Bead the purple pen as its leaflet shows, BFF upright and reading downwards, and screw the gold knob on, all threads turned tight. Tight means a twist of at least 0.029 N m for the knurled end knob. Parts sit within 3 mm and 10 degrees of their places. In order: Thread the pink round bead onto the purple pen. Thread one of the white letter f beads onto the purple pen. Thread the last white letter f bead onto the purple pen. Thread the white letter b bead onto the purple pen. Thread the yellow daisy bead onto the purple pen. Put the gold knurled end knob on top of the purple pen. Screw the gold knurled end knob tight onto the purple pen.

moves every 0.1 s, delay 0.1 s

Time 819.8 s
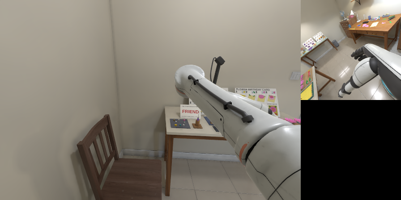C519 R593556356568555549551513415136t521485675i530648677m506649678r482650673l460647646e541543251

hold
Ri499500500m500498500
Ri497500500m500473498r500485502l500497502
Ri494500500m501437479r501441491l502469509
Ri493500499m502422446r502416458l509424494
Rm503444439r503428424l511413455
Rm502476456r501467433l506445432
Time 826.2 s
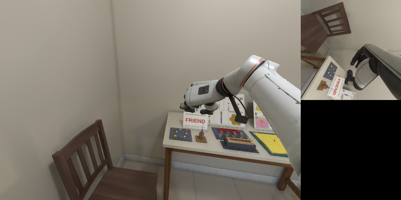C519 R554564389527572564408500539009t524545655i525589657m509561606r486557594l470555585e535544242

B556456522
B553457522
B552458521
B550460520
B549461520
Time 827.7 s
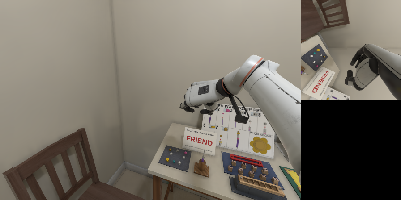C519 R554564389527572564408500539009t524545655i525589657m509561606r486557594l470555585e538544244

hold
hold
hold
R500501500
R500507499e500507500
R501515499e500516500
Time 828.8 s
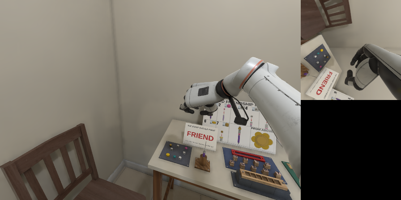C519 R554565388527572564408500539009t524545655i525589657m509561606r486557594l470555585e538545244

hold
R501499500
hold
hold
hold
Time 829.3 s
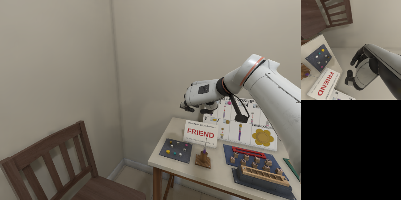C519 R554563389527572564408500539009t524545655i525589657m509561606r486557594l470555585e538544244

R500506502500502500500
R501514506500505500500
R501525511500508500500
R501534516500511500500
R501541520501514500500
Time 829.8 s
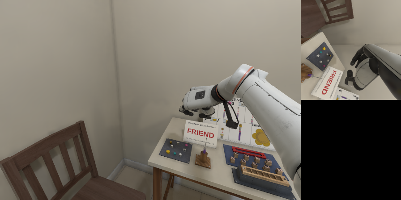C519 R555572392533572561412501547009t524545655i525589657m509561606r486557594l470555585e538544244

R501544521501516500500
R500544520501516500500
R500540519501516500500
R501540519501515499500
R501541520502513499500
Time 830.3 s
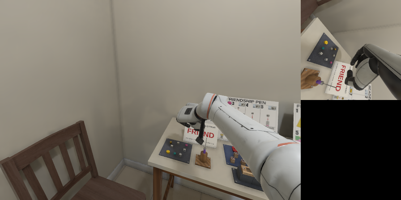C519 R557595403550573547431501572009t524545655i525589657m509561606r486557594l470555585e540543248

R500540520502511500500
R500539519502509500500
R500539518501509499500
R501537517501509499500
R501533516501508500500
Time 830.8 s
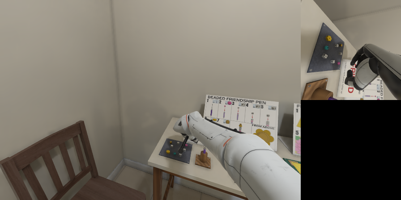C519 R558618413559573536447501585009t524545655i525589657m509561606r486557594l470555585e541544261

R501525512501506500500
R500517508501504499500
R500507503
hold
R501499500501500500500
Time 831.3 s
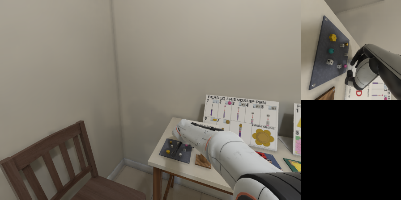C519 R558628418562572531455501589009t524545655i525589657m509561606r486557594l470555585e540545272

hold
hold
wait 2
R500499498
R500498498
hold
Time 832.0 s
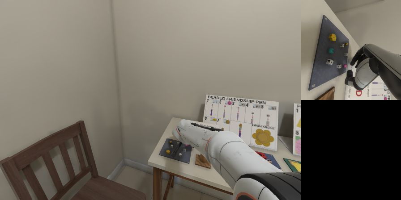C519 R558628418562572531455500589009t524545655i525589657m509561606r486557594l470555585e540545272

R501499499
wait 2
R500500499
R500501500
R499503500
R499504501
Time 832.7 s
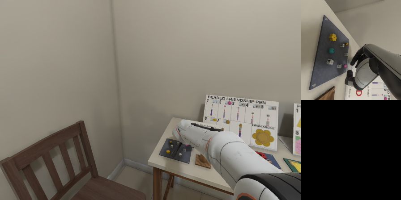C519 R558629418562572531455500589009t524545655i525589657m509561606r486557594l470555585e540545272

R499504501
R499504500
R500503499
R500503500
R500504500
